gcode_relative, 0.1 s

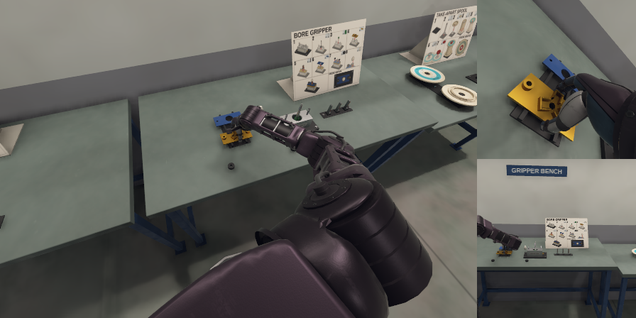R 536 -356 25, 1 3 -100, 96 -29 0, 56, tips 13 4 105, 20 73 105, 5 73 105, -8 34 54, -18 33 49. Base. Camera 108 -46 618, 45 -33 -83, -60 -80 0

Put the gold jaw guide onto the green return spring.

G91 G1 X0.0 Y0.0 Z0.0 A0.0 B0.0 C0.0 S40.9
M100 (little) -0.5 0.0 -1.0
